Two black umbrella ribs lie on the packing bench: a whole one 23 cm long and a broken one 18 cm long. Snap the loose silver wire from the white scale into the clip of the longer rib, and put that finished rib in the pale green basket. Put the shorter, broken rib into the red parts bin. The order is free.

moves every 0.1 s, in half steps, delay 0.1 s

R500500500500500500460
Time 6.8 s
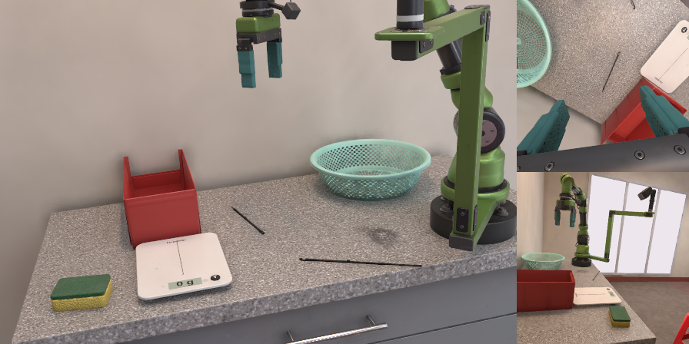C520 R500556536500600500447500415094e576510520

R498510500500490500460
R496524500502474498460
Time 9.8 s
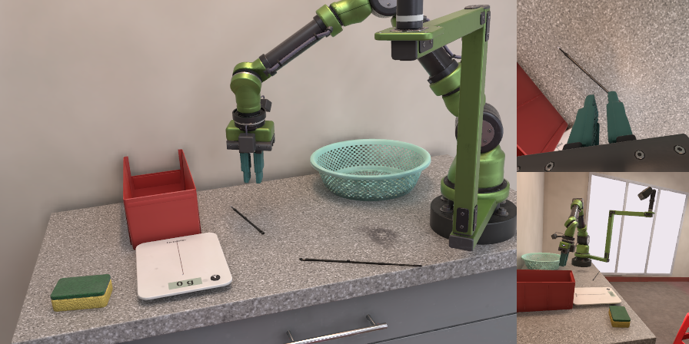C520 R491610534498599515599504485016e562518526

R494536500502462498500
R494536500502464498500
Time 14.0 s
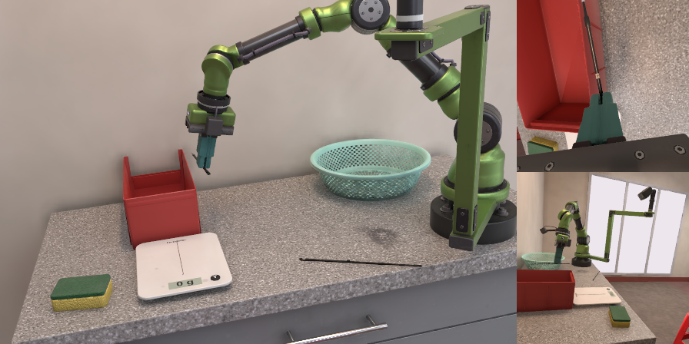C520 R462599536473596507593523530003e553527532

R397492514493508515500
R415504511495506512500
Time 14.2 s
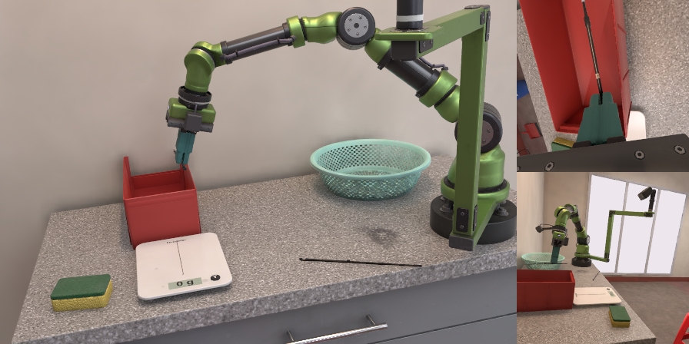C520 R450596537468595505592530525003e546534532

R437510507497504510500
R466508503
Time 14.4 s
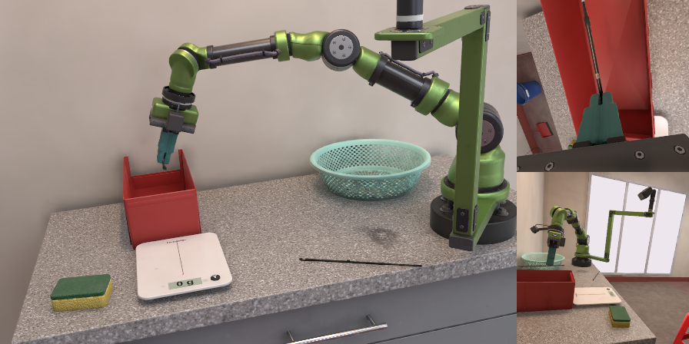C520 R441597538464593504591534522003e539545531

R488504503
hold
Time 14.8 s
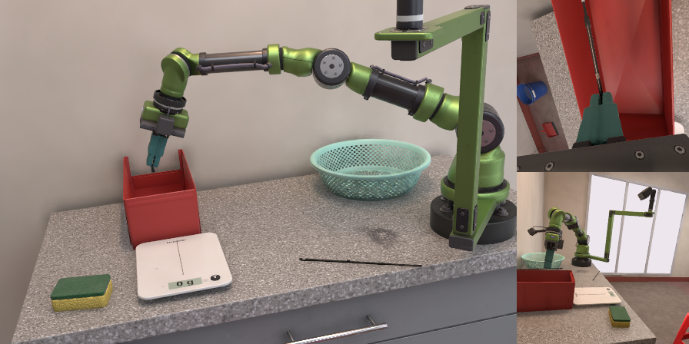C520 R436598539462592504591536522003e535551529

R495530494
R489560489
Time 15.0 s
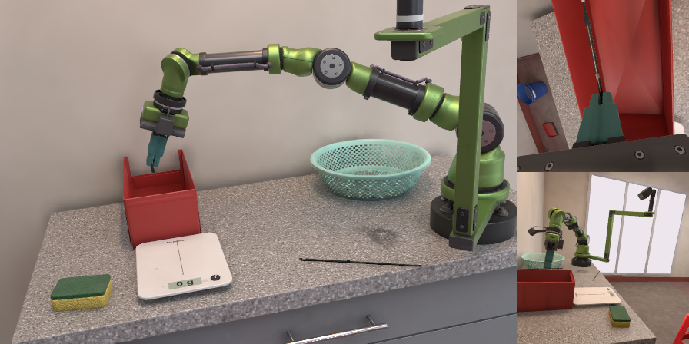C520 R436598539462592504591536522003e535551529

R485584483
R483592483
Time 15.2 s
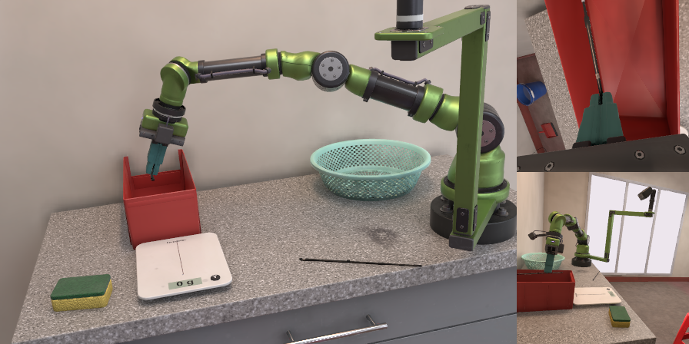C520 R435604537462593504591536521003e534553529

R483590483
R485576485
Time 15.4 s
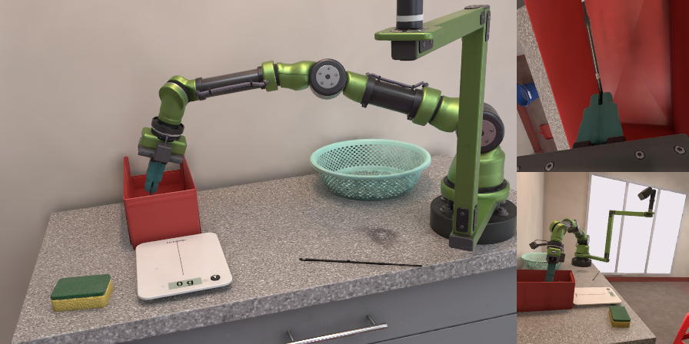C520 R433614535462593504591536522003e533557529

R489562487
R491552491
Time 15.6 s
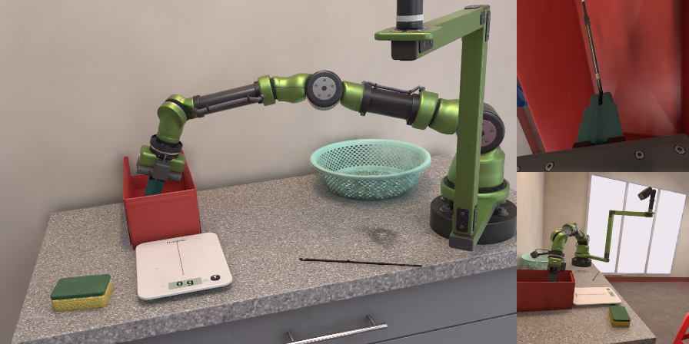C520 R432623534462593504591536522003e531562528

R493538493
R494526496500500500511
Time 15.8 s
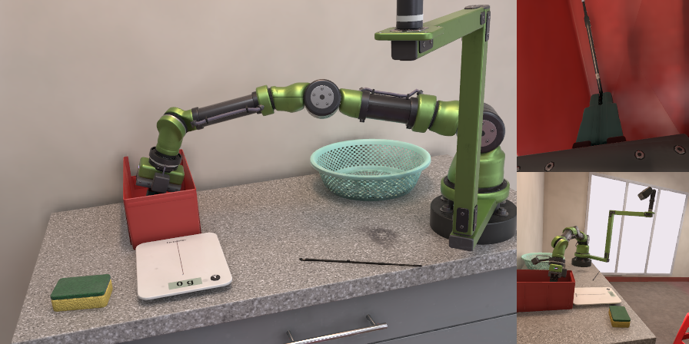C520 R431629533462592504591536521003e530566527

R498514498
hold
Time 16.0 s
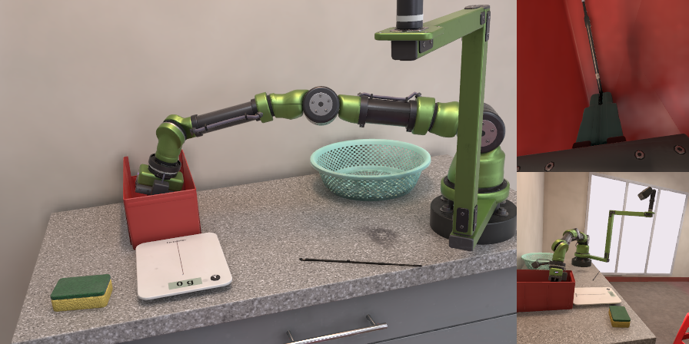C520 R430632532462592504591536521003e529569526

hold
hold
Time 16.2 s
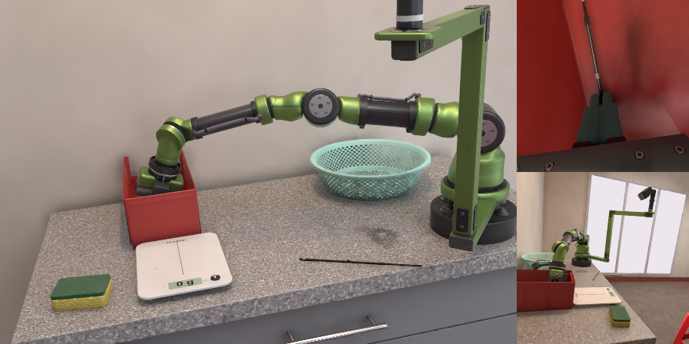C520 R430632532462592504591536521003e529570526

hold
hold
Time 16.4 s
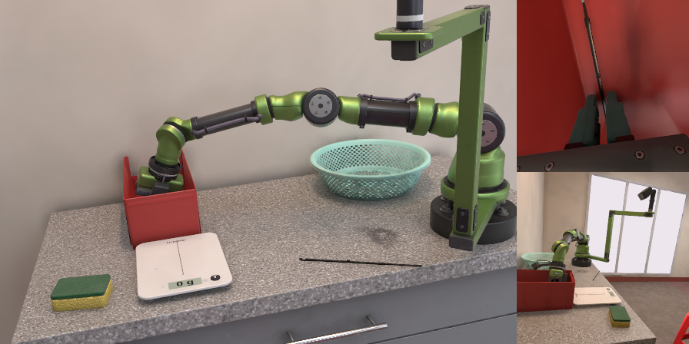C520 R430632532462592504591536521014e529570526

hold
hold
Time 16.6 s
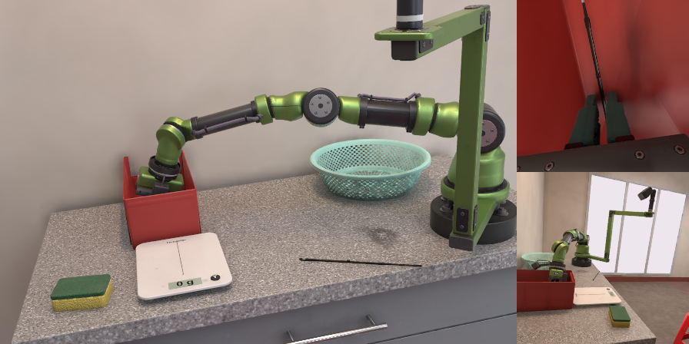C520 R430632532462592504591536521014e529570526

R505468506
R511434513500500500486
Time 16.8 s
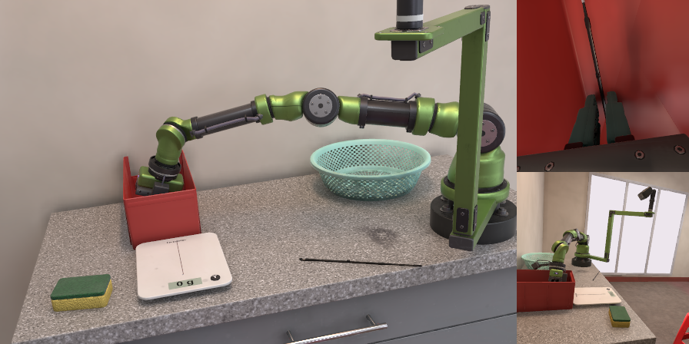C520 R430632532462593504591536522014e529569526

R515406517
R521398516
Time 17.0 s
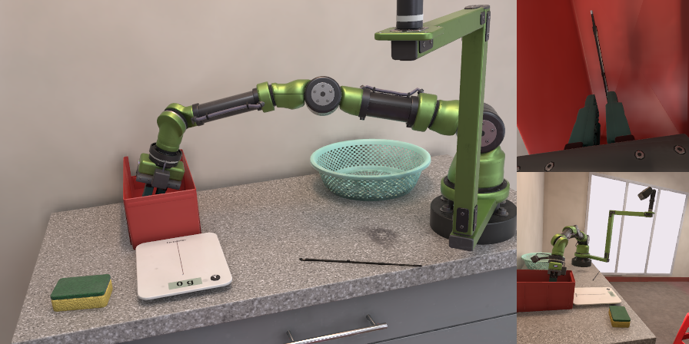C520 R432623534462592504591536522014e530564527

R526392504500500496500
R531398486501500492500
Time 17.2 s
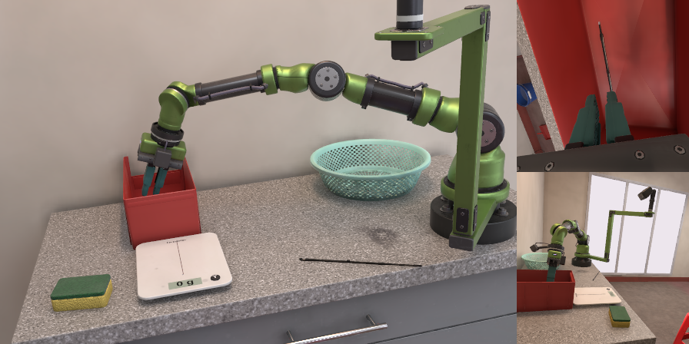C520 R434611535462592504591536522006e533557529

R538416455499500488500
R542438427497500484500
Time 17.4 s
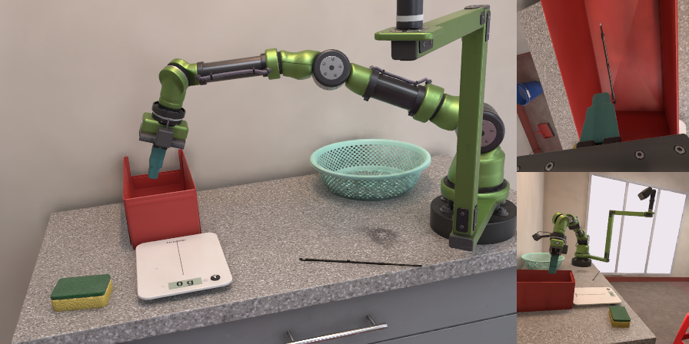C520 R437601533465594504592533521000e535551527

R542468405497500482500
R540494397499500482500
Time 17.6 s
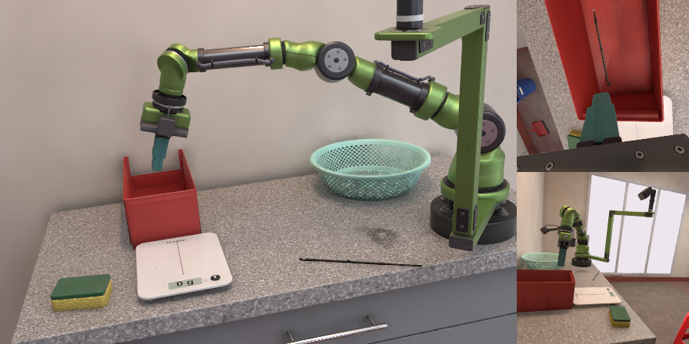C520 R442595524471596503594528521000e536547524

R539516393499498484500
R536532397497498484500
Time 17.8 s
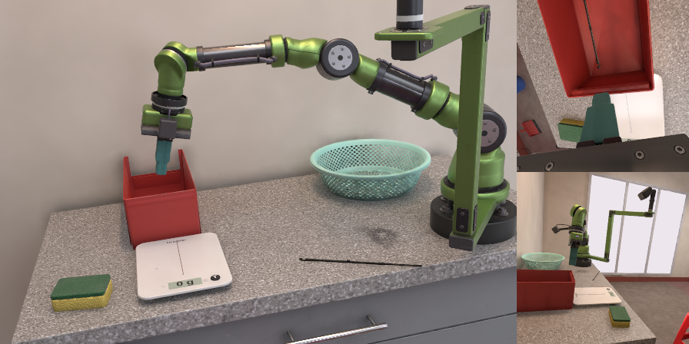C520 R446595512477597503595522521000e537545519

R532546400497500482500
R530558406497500482500
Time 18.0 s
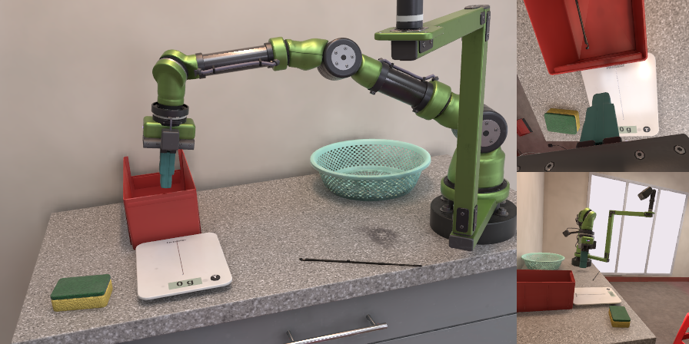C520 R450599501483599501596516522000e537544514

R525570414497498482500
R522580424497498484500
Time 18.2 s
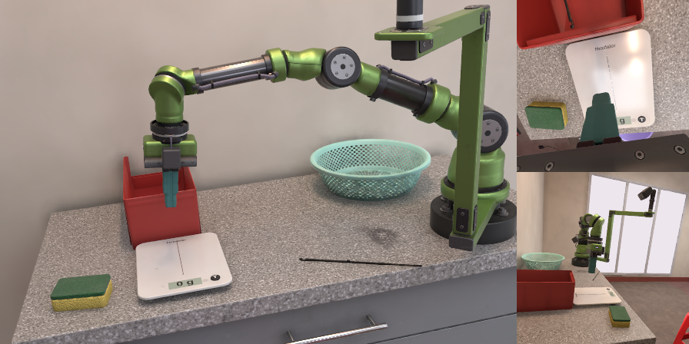C520 R453606491490599501597510522000e535547509

R519586439499500486500
R514582457499500490510
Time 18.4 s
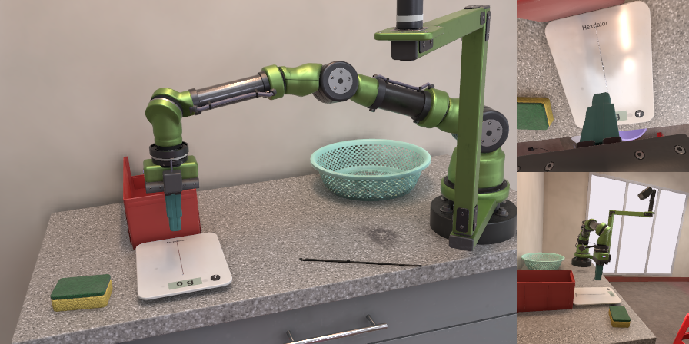C520 R456615484496600500597504522000e533553504

R506568476498500494509
R501550490
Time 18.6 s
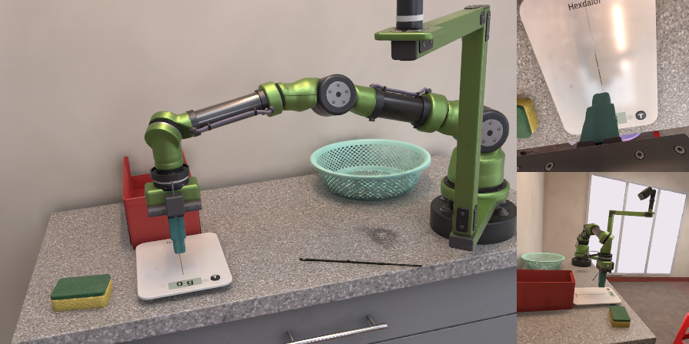C520 R457624480500600500597500522000e532558501

R500526496
R500508500
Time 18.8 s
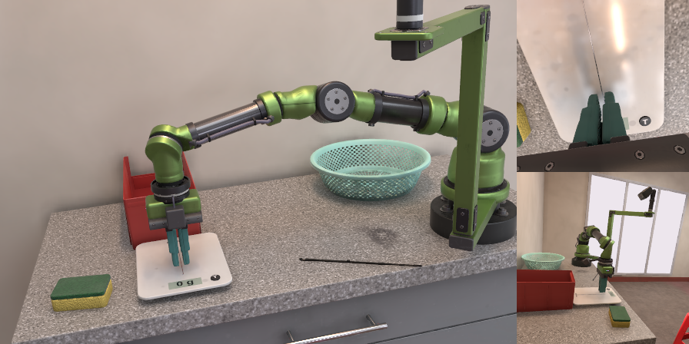C520 R457628479500600500598500522008e531561501

hold
hold
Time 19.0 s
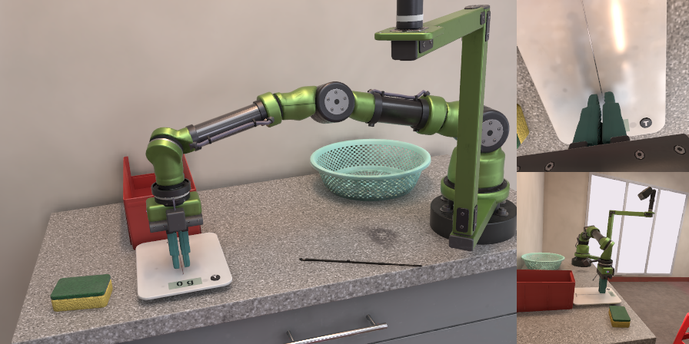C520 R457628479500600500598500522008e531561501

R500500500
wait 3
R500502500
R500506500
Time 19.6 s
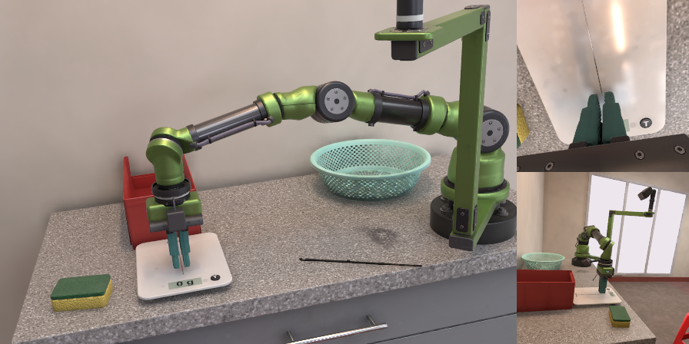C520 R457628479500600500598500522008e531561501

R500512500
R500512502
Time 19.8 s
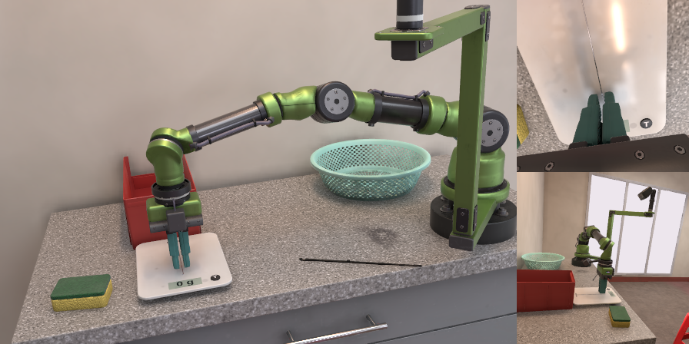C520 R457629479500600500598500522008e531561501

R500510502
R500506500
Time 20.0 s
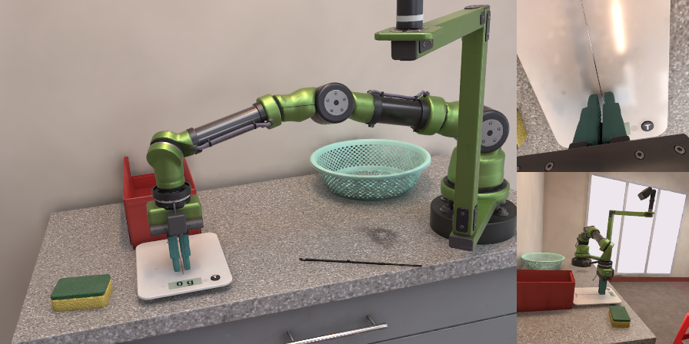C520 R457630479500600500598500522008e531562501

R500506498
R500506500
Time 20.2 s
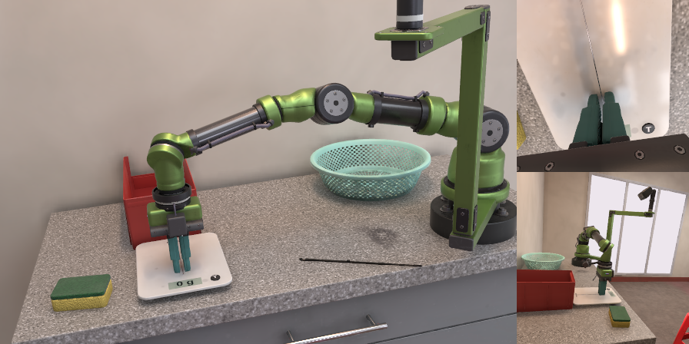C520 R457631479500600500598500522008e531562501

R500508500500498500500
hold
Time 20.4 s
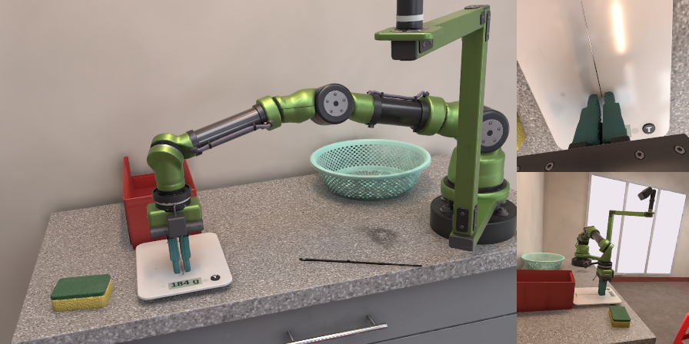C520 R457631479500600500598500522008e531562501

R500500500500500500500
hold
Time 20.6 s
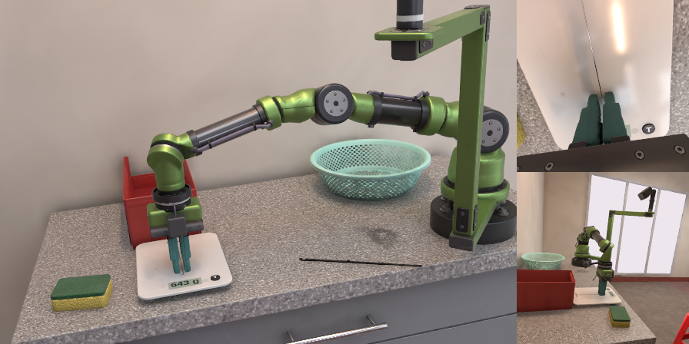C520 R457631479500600500597500523008e531562501

hold
hold
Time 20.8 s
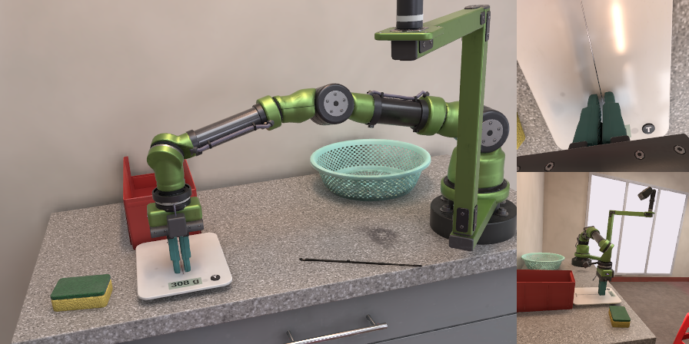C520 R457631479500600500597500522008e531562501

hold
hold
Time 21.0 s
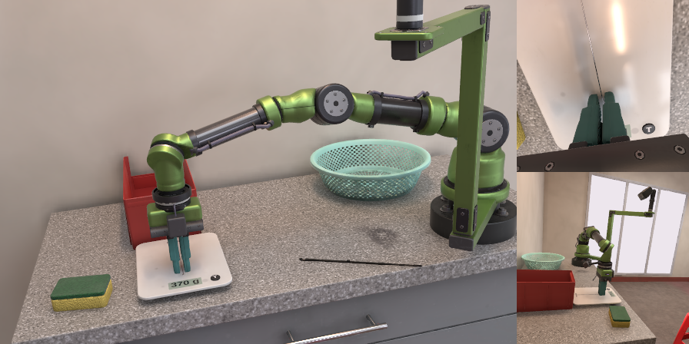C520 R457631479500600500597500522008e531562501

hold
hold
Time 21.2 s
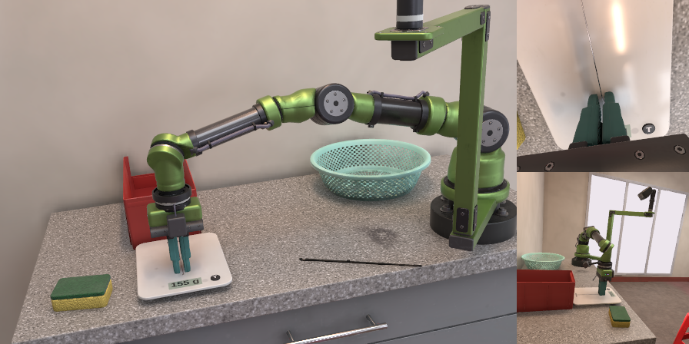C520 R457631479500600500597500522008e531562501

hold
hold
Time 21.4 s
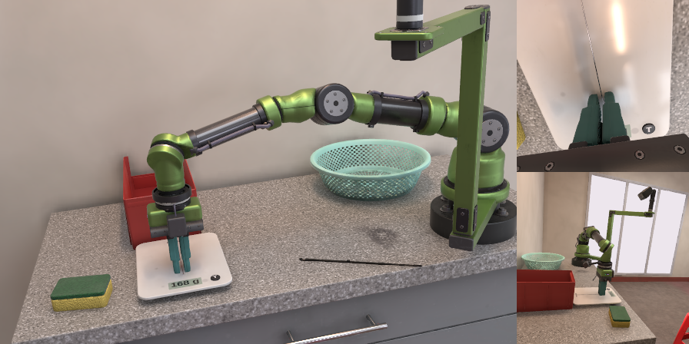C520 R457631479500600500597500522008e531562501

hold
R500500500500500500497
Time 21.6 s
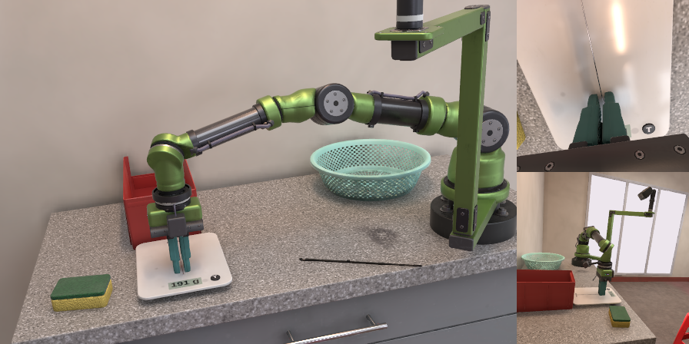C520 R457631479500600500597500522008e531562501

hold
hold
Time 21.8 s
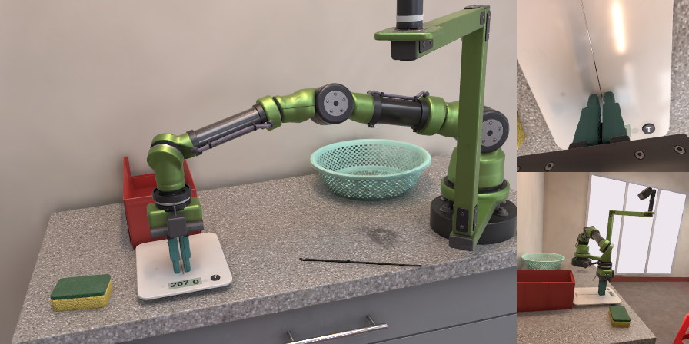C520 R457631479500600500597500522008e531562501

hold
R500500498
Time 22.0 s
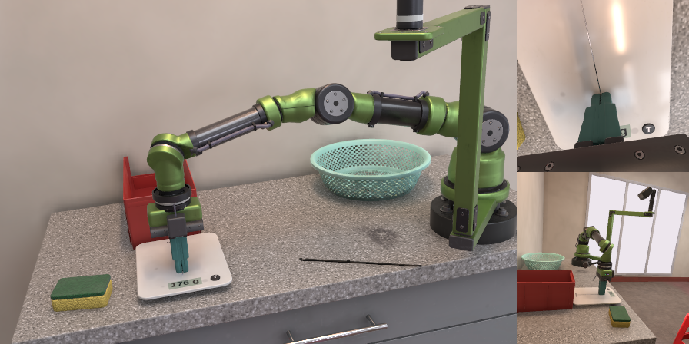C520 R457631479500600500597500522001e531562501

R503500490
R506500480
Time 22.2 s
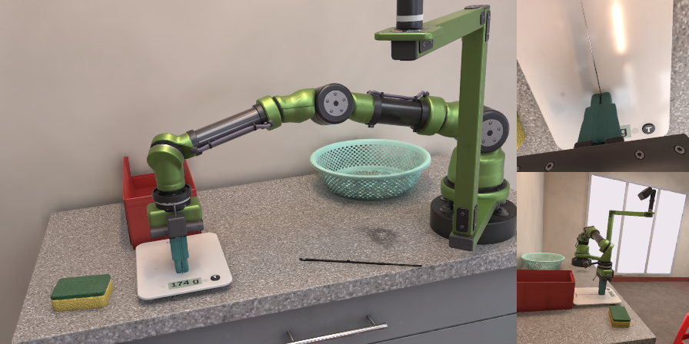C520 R457631479500600500597500522001e531562501

R506500472
R507500466
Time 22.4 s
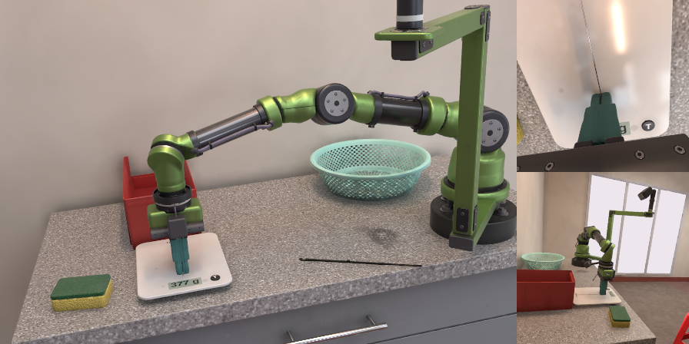C520 R457631477500600500597500522001e531562500

R509500465
R509500467
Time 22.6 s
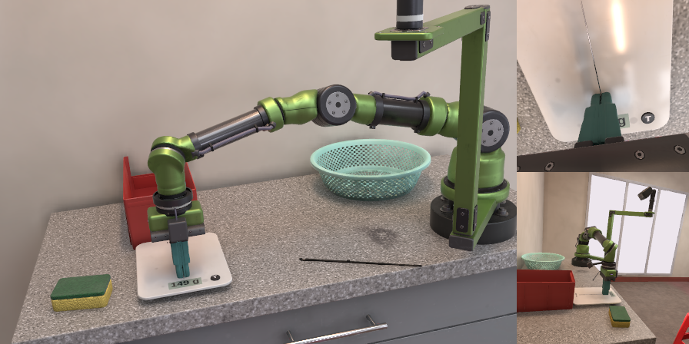C520 R458631473500600500597500522001e531562498

R509500465
R507500466
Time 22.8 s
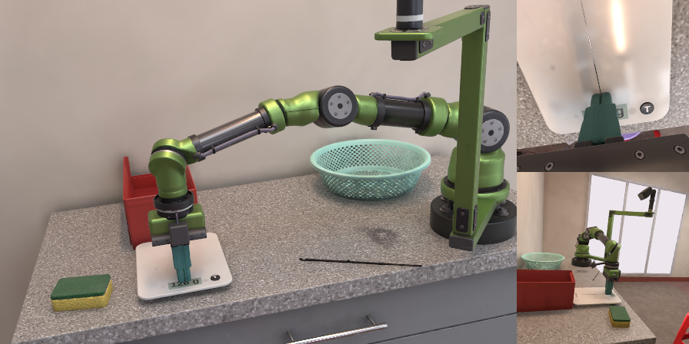C520 R459631470500600500597500522001e532563496

R507500464
R509502467
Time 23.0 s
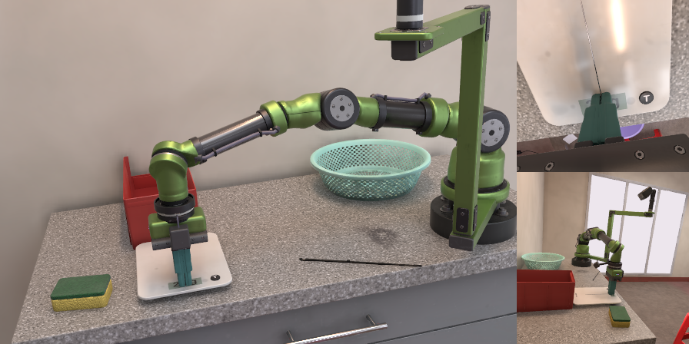C520 R460631466500600500597500522001e532563494

R509500467
R507500466
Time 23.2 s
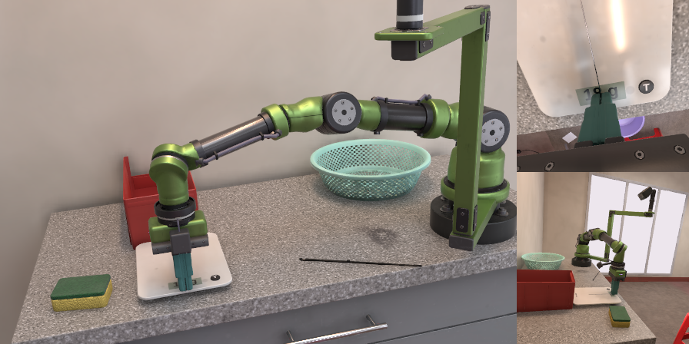C520 R461631462500600500597500522001e532564492

R506500470
R506502476500500500508
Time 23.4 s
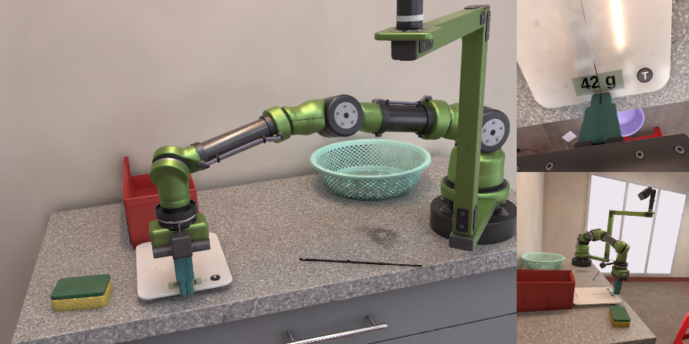C520 R462631459500600500597500522001e533566490

R503500486
hold
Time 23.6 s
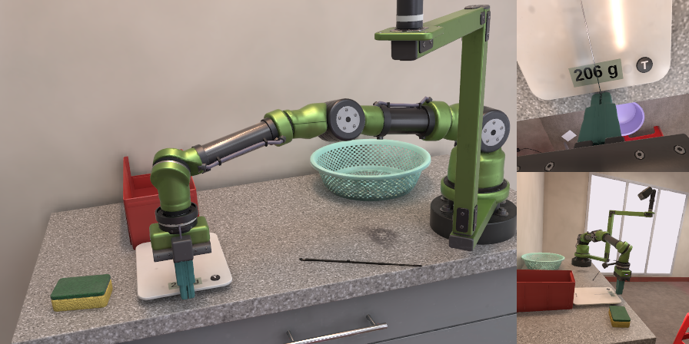C520 R462631456500600500597500522001e533567488

hold
hold
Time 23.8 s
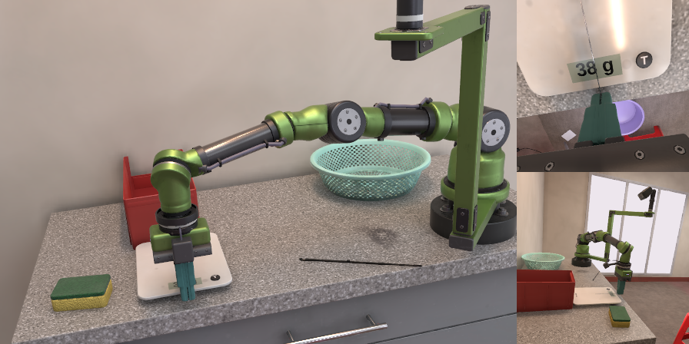C520 R463631455500600500597500522006e533567488

hold
hold
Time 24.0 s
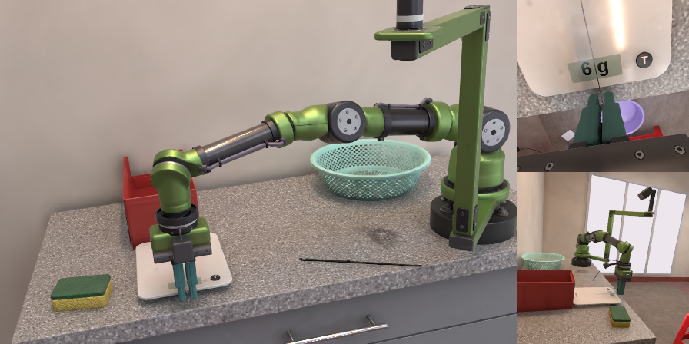C520 R463631455500600500597500522008e533567488

R500500502
R498502504500500500497
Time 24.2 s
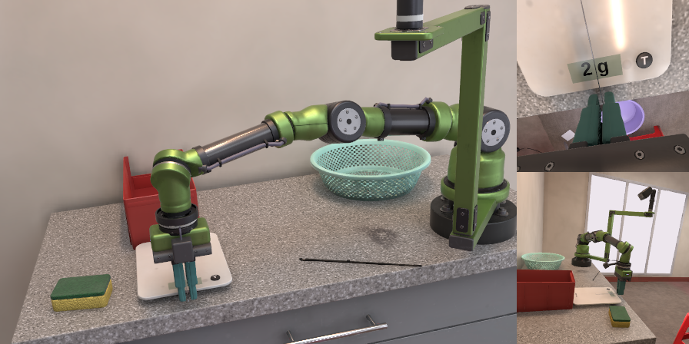C520 R463631455500600500597500522008e533567488

hold
R500502502
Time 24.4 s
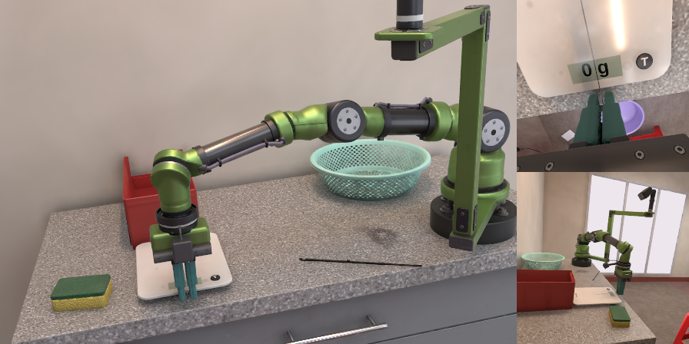C520 R462631456500600500597500522008e533567488

hold
hold
